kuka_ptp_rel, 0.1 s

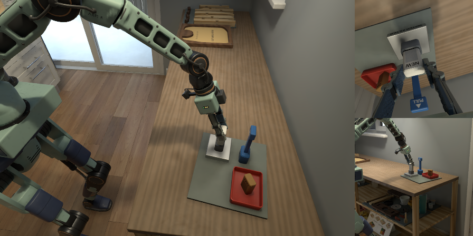R joints -12 53 7 78 -30 30 44, 719 156 127, 42 -4 -91, 9 100 0, 43. Torso joints 371. Camera 655 -371 707, -13 69 -71, 98 18 -1

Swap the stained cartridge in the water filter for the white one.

PTP_REL {A1 -0.09, A2 0.17, A3 -0.11, A4 0.03, A5 -0.04, A6 -0.20, A7 0.12}
GRIP(37.1)
